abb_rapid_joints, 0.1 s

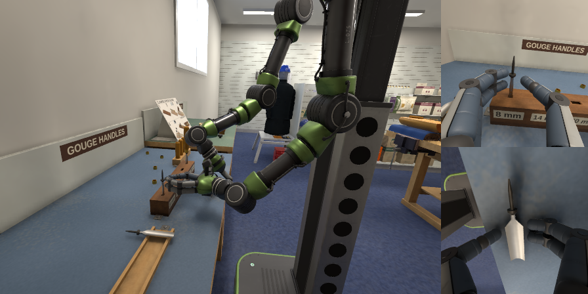R joints -36 15 55 25 -105 36, 357 39 780, -4 1 -100, 100 -2 -4, 37, tips 0 -28 129, 12 26 130, -12 26 130. L joints 13 -14 64 118 -63 -49, 480 197 889, 100 2 3, 2 -100 0, 20, tips 0 19 146, 12 -18 147, -12 -18 147. Torso joints 764. Base. Camera 272 802 1185, 8 -96 -28, -99 -10 4
T_ROB_R: MoveAbsJ [-35.8,14.5,55.5,25.0,-104.6,35.5], vmax, fine, tool0;
T_ROB_R: g_MoveTo 37.5;
T_ROB_R: Set_thumb [0.0,-28.2,129.1];
T_ROB_R: Set_index [11.5,26.4,130.1];
T_ROB_R: Set_middle [-11.5,26.4,130.0];
T_ROB_L: MoveAbsJ [13.5,-14.3,63.6,117.9,-63.3,-49.0], vmax, fine, tool0;
T_ROB_L: g_MoveTo 19.9;
T_ROB_L: Set_thumb [0.0,18.8,145.7];
T_ROB_L: Set_index [11.5,-18.0,146.6];
T_ROB_L: Set_middle [-11.5,-18.5,146.6];
Set_torso [764.3];
Set_base [0.0,0.0,0.0];

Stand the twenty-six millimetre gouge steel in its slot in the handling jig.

T_ROB_R: MoveAbsJ [-35.8,14.6,55.1,25.0,-104.5,35.4], vmax, fine, tool0;
T_ROB_R: g_MoveTo 38.6;
T_ROB_R: Set_thumb [0.0,-28.2,129.0];
T_ROB_R: Set_index [11.5,27.4,131.1];
T_ROB_R: Set_middle [-11.5,27.1,130.2];
T_ROB_L: MoveAbsJ [13.8,-15.0,64.0,117.8,-63.6,-49.2], vmax, fine, tool0;
T_ROB_L: g_MoveTo 22.7;
T_ROB_L: Set_thumb [0.0,20.9,145.7];
T_ROB_L: Set_index [11.5,-19.5,146.6];
T_ROB_L: Set_middle [-11.5,-19.2,146.6];
Set_base [0.0,-0.2,0.0];
